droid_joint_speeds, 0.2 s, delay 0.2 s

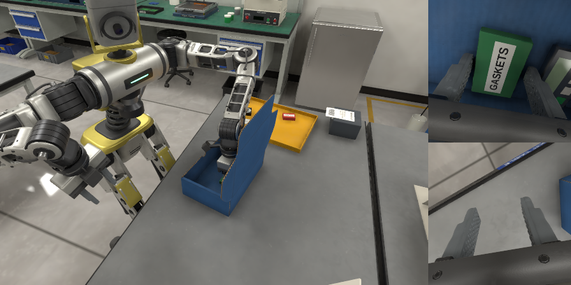R joints 115 95 -98 130 113 -95 39, 279 -312 188, 0 28 -96, 0 96 28, 50. L joints 94 17 -112 92 86 -68 80, 456 41 20, 11 1 -99, -7 100 0, 62. Torso joints 346. Base. Camera 752 -517 702, -43 64 -64, 83 56 1

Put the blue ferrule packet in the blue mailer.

[0.00, 0.00, 0.00, 0.00, 0.00, 0.00, 0.00, 0.55, 0.45, 0.11, 0.17, 0.35, 0.36, -0.28, 0.09, 0.44, -0.001, 0.000, 0.000, 0.00]
